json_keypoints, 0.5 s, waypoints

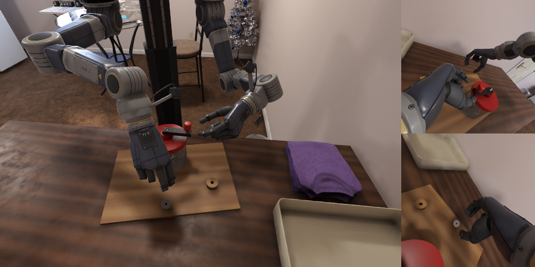R 685 -115 132, -1 0 -100, 99 17 -1, 44, tips 15 17 124, 24 76 125, 6 76 125, -10 40 66, -21 39 60. L 582 25 172, -32 -85 -41, -93 36 -1, 25, tips 14 -19 124, 15 -74 125, 6 -44 74, -10 -40 66, -21 -39 60. Base. Camera 1004 -111 556, -70 21 -68, 29 96 0
{"right": {"points": [686.4, -114.8, 252.0, 653.7, -120.2, 132.3, 716.7, -109.2, 131.7], "thumb": [15.1, 17.2, 124.3], "index": [24.1, 76.1, 125.4], "middle": [5.9, 76.0, 125.2], "ring": [-10.0, 40.4, 65.8], "little": [-21.5, 39.4, 59.7]}, "left": {"points": [621.0, 127.2, 220.9, 561.1, 32.6, 172.1, 603.3, 16.6, 172.3], "thumb": [14.4, -18.8, 124.0], "index": [15.1, -74.2, 125.1], "middle": [6.1, -43.7, 74.3], "ring": [-9.8, -40.0, 66.2], "little": [-21.4, -39.3, 59.8]}, "base": [0.0, 0.0, 0.000]}

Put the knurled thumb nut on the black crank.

{"right": {"points": [706.7, -121.2, 178.2, 676.7, -132.1, 58.1, 736.8, -110.2, 58.2], "thumb": [15.2, 16.6, 124.2], "index": [24.1, 77.1, 125.3], "middle": [5.9, 77.0, 125.2], "ring": [-10.0, 40.3, 65.0], "little": [-21.3, 39.4, 59.8]}, "left": {"points": [621.1, 127.3, 220.8, 561.4, 32.6, 172.0, 603.2, 16.7, 172.3], "thumb": [14.7, -18.8, 123.7], "index": [15.0, -74.4, 125.1], "middle": [6.3, -43.8, 73.9], "ring": [-9.8, -40.0, 66.3], "little": [-21.2, -39.3, 59.9]}, "base": [-0.1, 0.2, 0.000]}
